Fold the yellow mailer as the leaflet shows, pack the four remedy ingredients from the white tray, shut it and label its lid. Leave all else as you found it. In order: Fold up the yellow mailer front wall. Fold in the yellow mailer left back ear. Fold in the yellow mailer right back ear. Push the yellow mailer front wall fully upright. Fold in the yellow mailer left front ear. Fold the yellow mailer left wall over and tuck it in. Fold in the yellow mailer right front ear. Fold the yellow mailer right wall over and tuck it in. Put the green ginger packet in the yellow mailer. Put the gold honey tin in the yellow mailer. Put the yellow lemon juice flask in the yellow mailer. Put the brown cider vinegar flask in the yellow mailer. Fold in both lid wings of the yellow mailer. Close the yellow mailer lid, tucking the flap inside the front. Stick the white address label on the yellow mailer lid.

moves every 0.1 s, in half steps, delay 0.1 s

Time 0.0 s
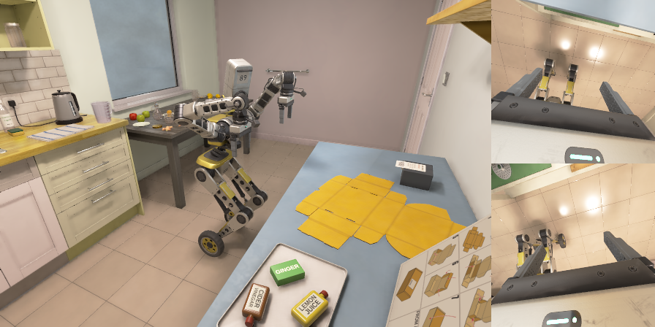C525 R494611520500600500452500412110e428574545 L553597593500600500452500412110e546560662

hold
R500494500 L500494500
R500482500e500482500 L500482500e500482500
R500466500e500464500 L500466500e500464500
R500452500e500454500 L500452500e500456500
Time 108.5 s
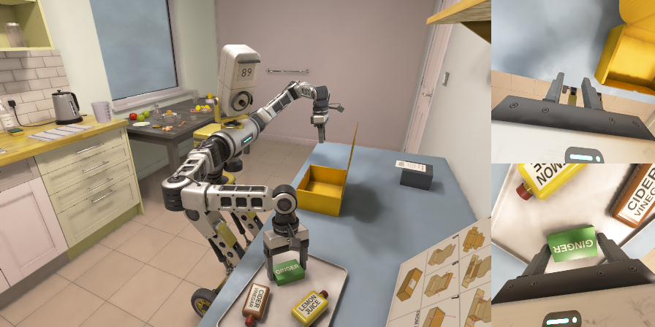C525 R525645381505599485405500467085e451594405 L588607538513599494457500410035e567560611

R500500500500500500497
hold
R500500500500500500497
hold
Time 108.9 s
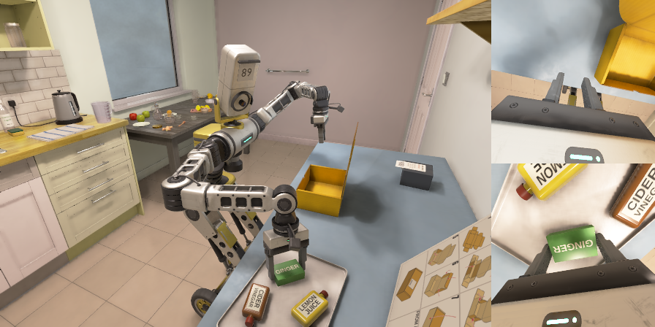C525 R525645381505599485405500467080e451594405 L588607538513599494457500410035e567560611

R500500500500500500497
hold
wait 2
R500472500
R503442503
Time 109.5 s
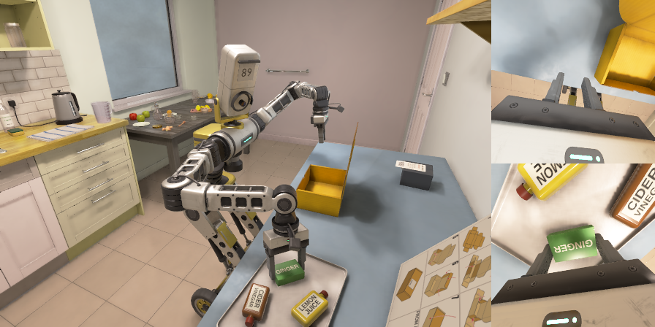C525 R524641381505599485405500467078e452594405 L588607537513599494457500410035e567560611

R512426521500498500500
R521430542502494500500
R535446565502490500500
R545464584502488500500e535478500
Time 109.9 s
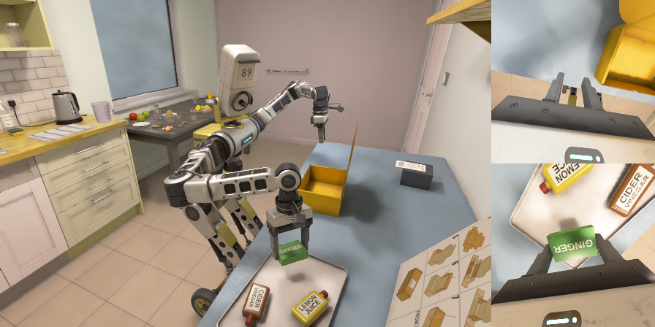C525 R530628391506599486407500462078e456591405 L588607538513599494457500410035e567560611

R547474593500486500500
R544474594502486498500
R540474597502484498500
R536474596500482498500
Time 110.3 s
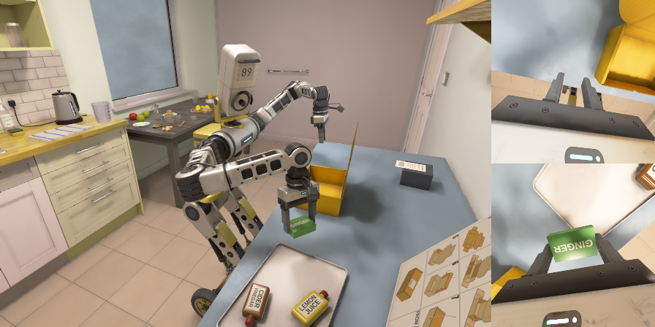C525 R539623412508599488412501452078e465586405 L588607538513599494457500410035e567560611

R533476598500482498500
R533476600500482498500e551474511
R533478600500480498500e554468516
R533480600500478498500e559472519
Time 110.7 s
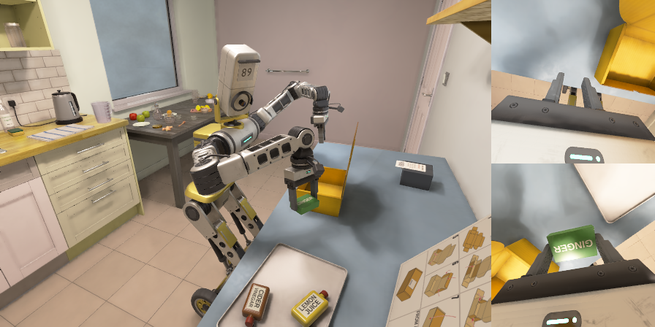C525 R547618433511599489420502440078e476581408 L588607538513599494457500410035e567560611

R537484599499476496500
R540486597497474495500
R544492596497474497500
R550496595497474497500
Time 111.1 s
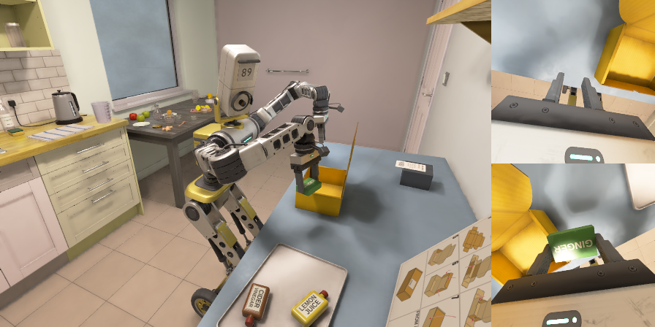C525 R554615451515598489431502428078e491577414 L588607538513599494457500410035e567560611

R557502591497474497500
R563506586497474497500
R568512581497474495500e571490557
R574518574497476495500
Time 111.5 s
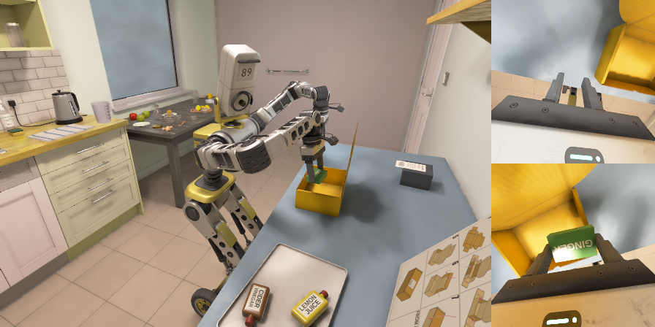C525 R568617470519598489446501416078e507575425 L588607538513599494457500410035e567560611

R575530560495478497500
R574548543497482497500
R564570514498490498500
R551584491
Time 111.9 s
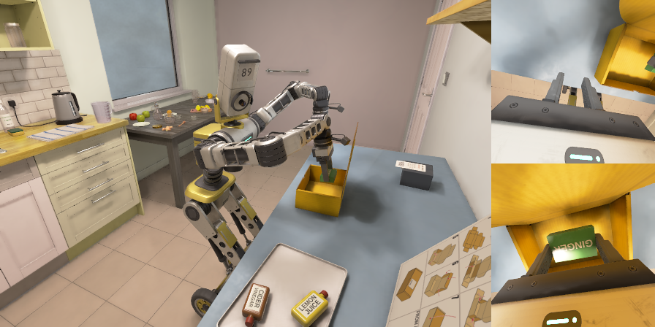C525 R583626479522597489457500410078e519579435 L588607538513599494457500410035e567560611

R530586484
R512578492
R500558498
R498538498
